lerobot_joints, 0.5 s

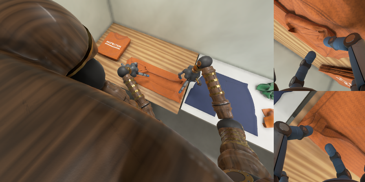R joints 35 45 -80 96 43 -98 -49, 667 -85 873, 7 1 -100, -18 98 0, 45, tips 0 -33 179, 146 0 158, 0 32 178, -147 0 157. L joints -87 47 143 138 7 -76 -60, 462 349 878, 61 12 -78, -77 -14 -62, 31, tips 0 26 179, 142 0 161, 0 -25 179, -144 0 159. Torso joints 440. Base. Head 38 70. Camera 78 31 1657, 26 21 -94, 61 -79 0
{"right_j1.pos": 35.1, "right_j2.pos": 45.2, "right_j3.pos": -80.2, "right_j4.pos": 95.5, "right_j5.pos": 42.7, "right_j6.pos": -97.7, "right_j7.pos": -48.9, "right_grip.pos": 23, "right_thumb_x.pos": 0.0, "right_thumb_y.pos": -32.6, "right_thumb_z.pos": 178.6, "right_index_x.pos": 145.9, "right_index_y.pos": 0.0, "right_index_z.pos": 157.7, "right_middle_x.pos": 0.4, "right_middle_y.pos": 31.9, "right_middle_z.pos": 178.4, "right_ring_x.pos": -146.5, "right_ring_y.pos": 0.0, "right_ring_z.pos": 157.1, "left_j1.pos": -87.4, "left_j2.pos": 47.0, "left_j3.pos": 143.2, "left_j4.pos": 138.0, "left_j5.pos": 7.1, "left_j6.pos": -76.2, "left_j7.pos": -60.4, "left_grip.pos": 16, "left_thumb_x.pos": 0.0, "left_thumb_y.pos": 25.9, "left_thumb_z.pos": 178.8, "left_index_x.pos": 141.8, "left_index_y.pos": 0.0, "left_index_z.pos": 161.3, "left_middle_x.pos": -0.3, "left_middle_y.pos": -25.1, "left_middle_z.pos": 178.7, "left_ring_x.pos": -144.0, "left_ring_y.pos": 0.0, "left_ring_z.pos": 158.9, "t1.pos": 440.3, "forward.pos": 0.0, "left.pos": 0.0, "turn_left.pos": 0.0, "pan.pos": 37.6, "tilt.pos": 70.3}

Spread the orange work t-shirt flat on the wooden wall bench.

{"right_j1.pos": 35.1, "right_j2.pos": 45.2, "right_j3.pos": -80.2, "right_j4.pos": 95.5, "right_j5.pos": 42.7, "right_j6.pos": -97.7, "right_j7.pos": -48.9, "right_grip.pos": 23, "right_thumb_x.pos": 0.0, "right_thumb_y.pos": -32.7, "right_thumb_z.pos": 178.6, "right_index_x.pos": 146.4, "right_index_y.pos": 0.0, "right_index_z.pos": 157.6, "right_middle_x.pos": 0.4, "right_middle_y.pos": 31.8, "right_middle_z.pos": 178.4, "right_ring_x.pos": -146.4, "right_ring_y.pos": 0.0, "right_ring_z.pos": 157.3, "left_j1.pos": -87.2, "left_j2.pos": 47.0, "left_j3.pos": 142.7, "left_j4.pos": 138.6, "left_j5.pos": 5.8, "left_j6.pos": -77.5, "left_j7.pos": -60.0, "left_grip.pos": 16, "left_thumb_x.pos": 0.0, "left_thumb_y.pos": 25.4, "left_thumb_z.pos": 178.7, "left_index_x.pos": 146.7, "left_index_y.pos": 0.0, "left_index_z.pos": 157.4, "left_middle_x.pos": -0.1, "left_middle_y.pos": -25.1, "left_middle_z.pos": 178.7, "left_ring_x.pos": -145.9, "left_ring_y.pos": 0.0, "left_ring_z.pos": 157.2, "t1.pos": 440.3, "forward.pos": -0.2, "left.pos": -0.2, "turn_left.pos": 0.0, "pan.pos": 37.6, "tilt.pos": 70.3}
